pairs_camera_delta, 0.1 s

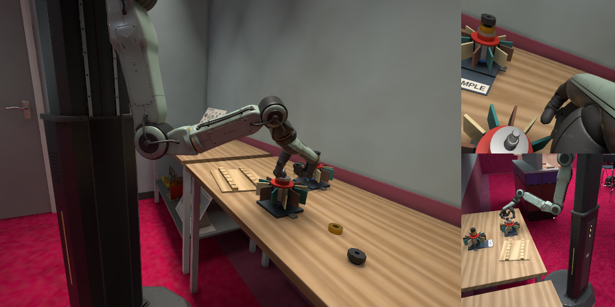R 207 82 739, -10 89 45, 98 0 21, 29, tips 22 23 129, 22 90 131, 8 52 89, -13 49 79. Base. Camera 372, 6 -97 -24

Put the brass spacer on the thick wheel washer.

position x=+34 y=+21 z=-27 rotation rx=+0.0 ry=+0.0 rz=+0.1 grip=+1 thumb thumb_x=+0 thumb_y=+0 thumb_z=+0 index index_x=+0 index_y=+0 index_z=+0 middle middle_x=+0 middle_y=+0 middle_z=+0 ring ring_x=+0 ring_y=+0 ring_z=+1 | base forward=+0 left=+0 turn_left=+0.0
